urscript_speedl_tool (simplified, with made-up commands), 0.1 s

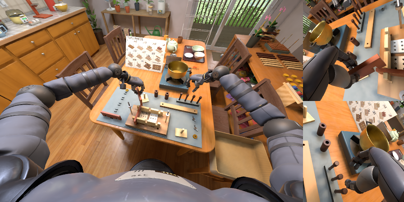R 278 518 493, 0 100 0, -50 0 87, 34, tips 15 22 125, 24 71 125, 6 71 126, -10 40 66, -21 39 59. L -89 526 460, 0 100 0, -94 0 -33, 7, tips 14 -35 124, 24 -57 125, 7 -57 125, -10 -42 56, -22 -42 51. Base. Camera 701, 0 81 59, 100 0 0

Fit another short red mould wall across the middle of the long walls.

right: speedl(in_tool([0.000, 0.000, 0.000, 0.00, 0.00, 0.00]), a=5)
right: rq_move(165)
right: set_thumb([0.000, 0.000, 0.000])
right: set_index([0.000, 0.000, 0.000])
right: set_middle([0.000, 0.000, 0.000])
right: set_ring([0.000, 0.000, 0.000])
right: set_little([0.000, 0.000, 0.000])
left: speedl(in_tool([0.202, -0.089, -0.013, -0.01, -0.01, 1.06]), a=5)
left: rq_move(255)
left: set_thumb([0.000, 0.000, 0.000])
left: set_index([0.000, 0.000, 0.000])
left: set_middle([0.000, 0.000, 0.000])
left: set_ring([0.000, 0.000, 0.000])
left: set_little([0.000, 0.000, 0.000])
set_base([0.000, 0.000, 0.00])
